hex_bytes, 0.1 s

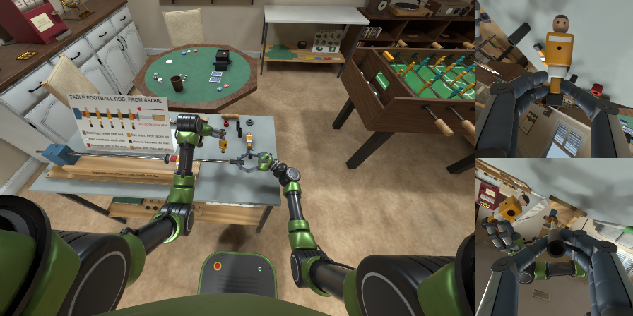R 14 676 448, -98 17 12, -1 50 -86, 13, tips 0 -15 145, 12 15 146, -12 15 146. L -81 636 582, 67 67 31, -70 44 57, 15, tips 0 17 144, 12 -16 146, -12 -14 146. Base. Camera 1543, 0 82 57, 100 0 0

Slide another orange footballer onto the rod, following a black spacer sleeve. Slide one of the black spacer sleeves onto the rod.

7F17FD84A800800800FF3800800800800800800800800800800800800800800800FF7800800800800800800800800800800800800
